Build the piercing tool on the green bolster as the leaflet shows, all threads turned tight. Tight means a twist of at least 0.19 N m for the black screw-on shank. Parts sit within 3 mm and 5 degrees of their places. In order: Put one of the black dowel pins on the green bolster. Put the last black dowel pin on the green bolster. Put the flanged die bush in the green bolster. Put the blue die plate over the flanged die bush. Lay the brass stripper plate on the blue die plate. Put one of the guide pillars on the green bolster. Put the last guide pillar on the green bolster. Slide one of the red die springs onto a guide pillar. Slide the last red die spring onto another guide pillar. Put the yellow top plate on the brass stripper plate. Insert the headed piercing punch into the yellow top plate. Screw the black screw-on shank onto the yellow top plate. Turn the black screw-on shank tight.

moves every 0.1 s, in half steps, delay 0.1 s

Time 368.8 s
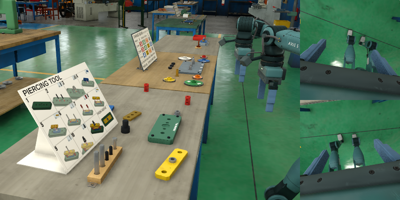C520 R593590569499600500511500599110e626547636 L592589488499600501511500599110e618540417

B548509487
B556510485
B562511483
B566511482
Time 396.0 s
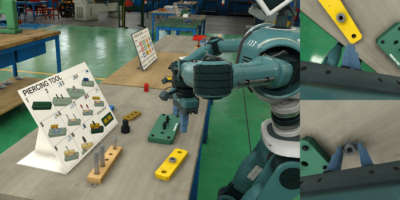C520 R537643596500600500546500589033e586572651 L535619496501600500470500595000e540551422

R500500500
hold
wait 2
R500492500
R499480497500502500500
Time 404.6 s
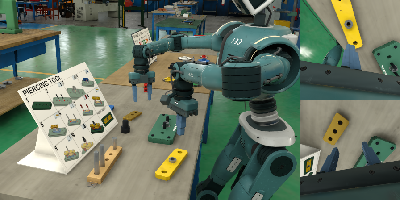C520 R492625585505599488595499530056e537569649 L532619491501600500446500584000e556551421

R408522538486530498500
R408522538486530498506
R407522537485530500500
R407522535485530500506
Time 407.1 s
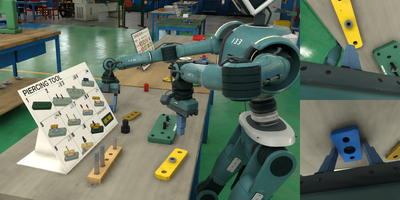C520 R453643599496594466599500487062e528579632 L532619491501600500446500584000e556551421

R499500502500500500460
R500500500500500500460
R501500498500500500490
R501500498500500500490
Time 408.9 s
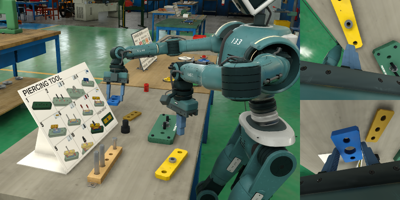C520 R470622585495594467599500484052e535571646 L531619491501600500446500584000e556551421

R579472437498504499500e511488518
R582494434500504500500e509496513
R584510430500504500500
R586520431500504500500
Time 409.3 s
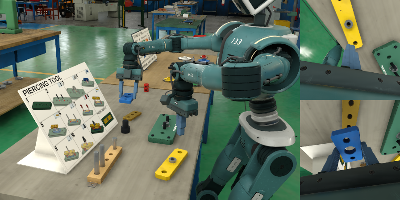C520 R486620572493594467598500481052e537570649 L532619491501600500446500584000e556551421

R586522431498504499500
R583522432498504499500
R576520438498504499500
R559516452
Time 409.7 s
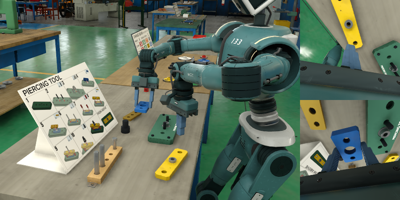C520 R501625560492594467598500478052e535574646 L532619491501600500446500584000e556551421

R540510470500502500500
R518502484
hold
hold
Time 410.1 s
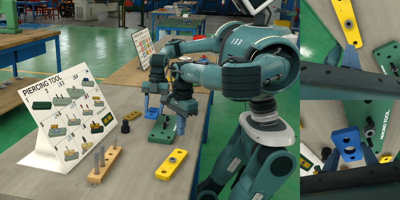C520 R508627554492594467597500477052e534576644 L532619491501600500446500584000e556551421

hold
R513498499
R528498495
R548498491498500499500
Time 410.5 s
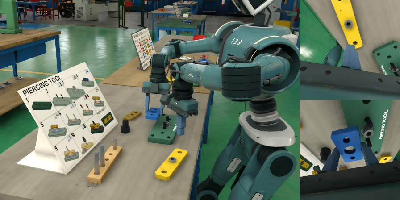C520 R511627553492594467597500477052e534576644 L531619491501600500446500584000e556551421

R556498488498498499500
R553500489
R538504493
R521508496
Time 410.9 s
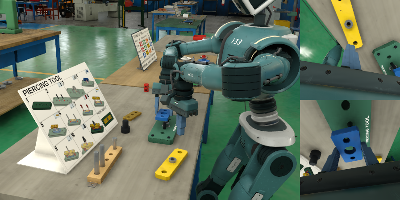C520 R521628551493594466598500478052e535578644 L532619491501600500446500584000e556551421

R507510499
R501512498
R500514500
R500512500
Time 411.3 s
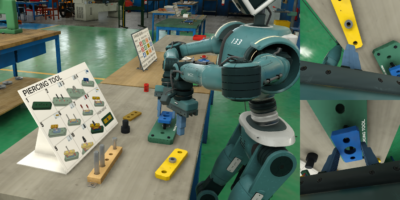C520 R522631551493594466598500478052e535579644 L531619491501600500446500584000e556551421

R499508502
hold
hold
hold
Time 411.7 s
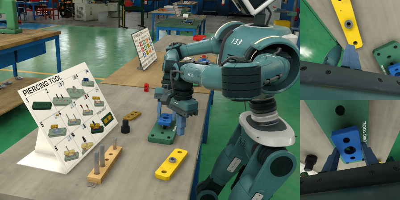C520 R522632551493594466598500478052e536580644 L532619491501600500446500584000e556551421

R500506500
R499516502
R501524503
R501522503e502502501
R499518502
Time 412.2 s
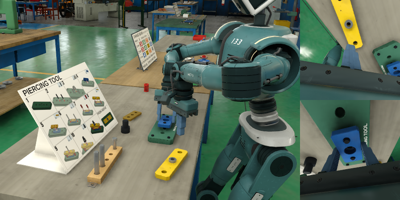C520 R522636551493594466598500478052e536582644 L532619491501600500446500584000e556551421

R499510502
hold
hold
R499500502
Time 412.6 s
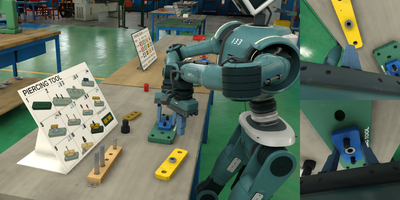C520 R522638551493594466598500478052e536582644 L532619491501600500446500584000e556551421

R499500502500500500512
hold
hold
hold
hold
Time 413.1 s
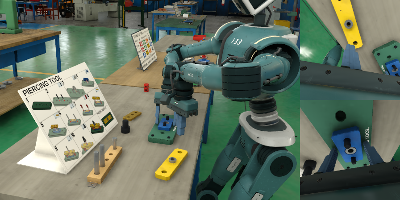C520 R522638551493594466598500478064e536582644 L532619491501600500446500584000e556551421

hold
R500496500
R500484500
R497470503
R485454513503504499500
R471446526508506497500
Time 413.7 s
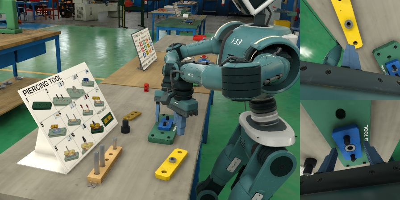C520 R521633552493594466597500478064e536579645 L532619491501600500446500584000e556551421

R452458544513512495500
R434480558518514495503
R425500569520516494500
R423514573520518494500
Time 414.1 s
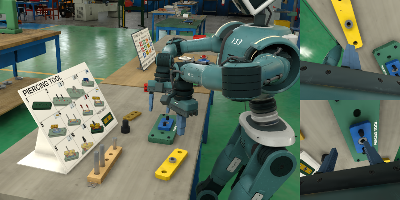C520 R508627563493597478595499468067e535573647 L532619491501600500446500584000e556551421

R423522573520518494500
R424526571520518494500
R426526568519516493500
R435524563517516492500
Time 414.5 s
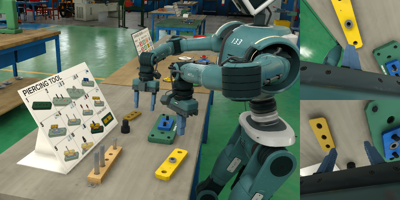C520 R493632578497600493590499456067e534572646 L532619491501600500446500584000e556551421

R450518548514512493500
R466512531511508496500
R483506514
hold
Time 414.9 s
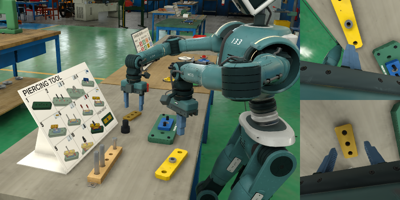C520 R485634585501600500587499451067e532572643 L532619491501600500446500584000e556551421

R499500502
hold
R500502500
R499510497
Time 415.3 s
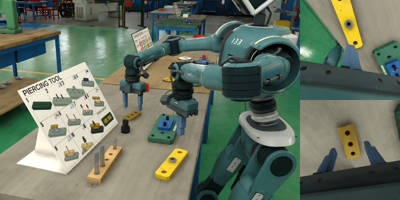C520 R485635585500600500587500451067e533572643 L532619491501600500446500584000e556551421

R499522497500498500491
R499536497
R502542496500498500488
R501534498
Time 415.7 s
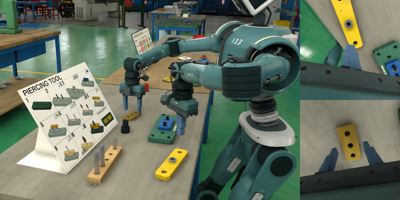C520 R485641585500600500587500451054e532575642 L532619491501600500446500584000e556551421

R500522500
hold
hold
hold
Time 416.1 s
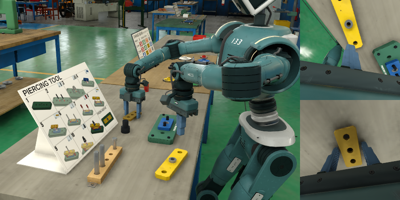C520 R485644585500600500588500452054e532576641 L532619491501600500446500584000e556551421

R500500500499500502460
R500500500500500500460
R500500500500500500460
hold
R500500500500500500460
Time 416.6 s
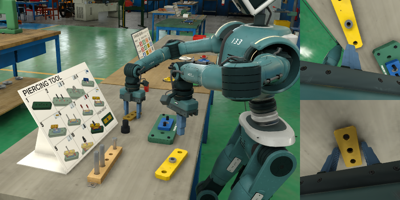C520 R485644585500600500588500452048e533576642 L532619491501600500446500584000e556551421

R500500500500500500460
R500500500500500500490
R500500500500500500490
R500500500500500500490
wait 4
R500490500
R502480496500498500500
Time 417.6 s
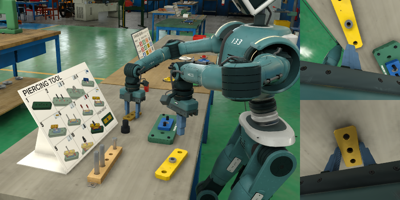C520 R485643585500600500588500452044e533576642 L531619491501600500446500584000e556551421

R512464483500496500500
R526458468500492500500
R542456446500486500500e488482488
R553462432500482500500e483484479
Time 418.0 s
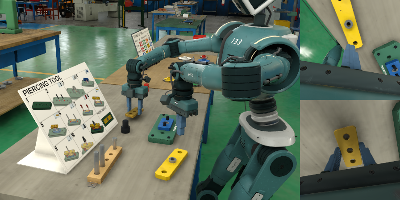C520 R490636579500600500590500457044e531573641 L532619491501600500446500584000e556551421

R561468422500480500500e479488469
R562472420500480500500
R560472424498480499500
R555476431498482499500
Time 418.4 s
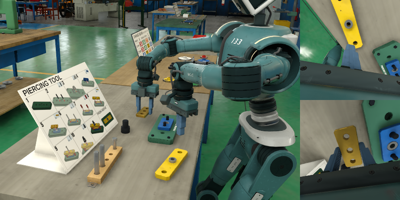C520 R504630561500600500596500472044e527571634 L531619491501600500446500584000e556551421

R542480445500486500500
R528486462500490500500
R513492482
R504496495
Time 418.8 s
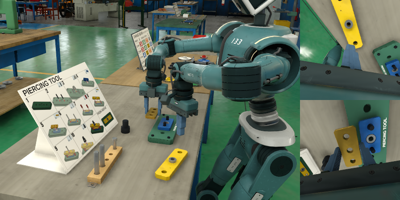C520 R509628554500600500597500478044e524571628 L532619491501600500446500584000e556551421

hold
hold
R512498497
R529500493
R546500490
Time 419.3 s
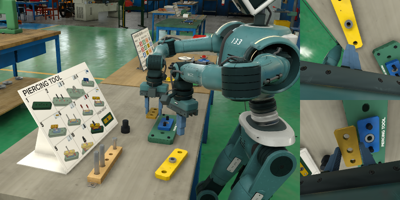C520 R510627554500600500597500478044e524571628 L531619491501600500446500584000e556551421

R556500488
R551502488499502497500
R539506491
R520510496
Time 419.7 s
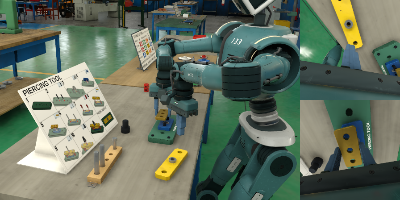C520 R521628552500600499597499477044e524573627 L532619491501600500446500584000e556551421

R507512499
R500514500
R500514500
R500512500
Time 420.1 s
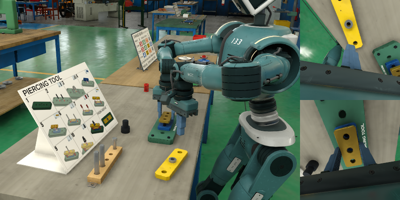C520 R522632551501600499597499477044e525575627 L532619491501600500446500584000e556551421

R500508500
R500504500
hold
hold
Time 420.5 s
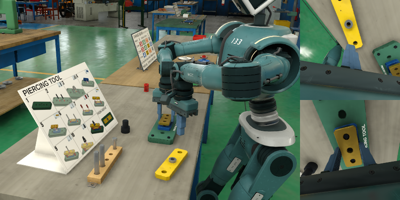C520 R522633551501600499597499477044e525576627 L532619491501600500446500584000e556551421

hold
R500500500
R500502500
R500506500
R500508500
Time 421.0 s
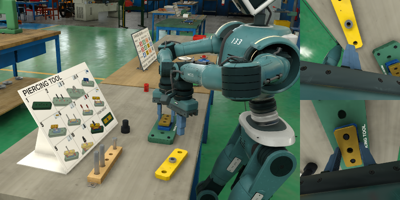C520 R522634551501600499597499477044e525576627 L532619491501600500446500584000e556551421

R500508500
R500506500
hold
hold
